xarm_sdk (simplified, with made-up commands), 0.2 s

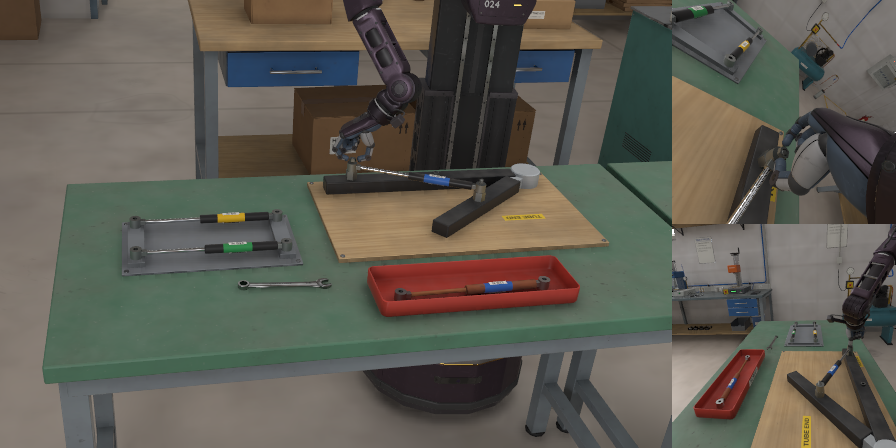R 430 -376 70, 0 0 -100, -15 -99 0, 9, tips 12 23 91, 16 53 91, 5 37 53, -9 36 47, -18 35 43. Base. Camera 2118 -577 843, -87 9 -48, 7 100 6
arm.set_servo_cartesian([430.1, -376.2, 70.2, 179.9, -0.1, -8.9])
arm.set_gripper_position(100)
arm.move_thumb(12.5, 23.3, 91.0)
arm.move_index(15.6, 53.3, 91.0)
arm.move_middle(5.3, 37.4, 53.5)
arm.move_ring(-8.6, 36.0, 47.3)
arm.move_little(-18.5, 35.2, 42.8)
base.move(0.0, 0.0, 0.0)

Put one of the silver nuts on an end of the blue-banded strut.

arm.set_servo_cartesian([429.6, -376.3, 69.5, 180.4, 0.0, 23.1])
arm.set_gripper_position(138)
arm.move_thumb(13.8, 21.4, 90.4)
arm.move_index(14.6, 57.3, 91.0)
arm.move_middle(5.3, 36.7, 59.0)
arm.move_ring(-8.7, 34.0, 53.3)
arm.move_little(-17.4, 33.2, 47.8)
base.move(0.0, -0.1, 0.0)
